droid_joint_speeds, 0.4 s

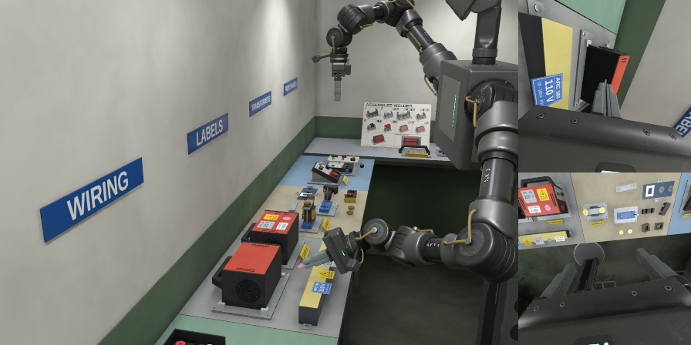R joints -30 140 43 113 -73 38 150, 452 -356 1359, 0 0 -100, 0 -100 0, 110. L joints 15 50 -63 115 32 -43 132, 523 285 992, 88 -10 -47, 47 -6 88, 0. Torso joints 928. Base. Camera 479 1523 1612, 14 -95 -28, -99 -14 -1

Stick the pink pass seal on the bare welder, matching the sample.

[0.00, 0.00, 0.00, 0.00, 0.00, 0.00, 0.00, 0.00, 0.52, -0.43, 0.17, -0.27, -1.07, -0.55, 0.62, 1.00, 0.001, 0.000, 0.000, 0.000]
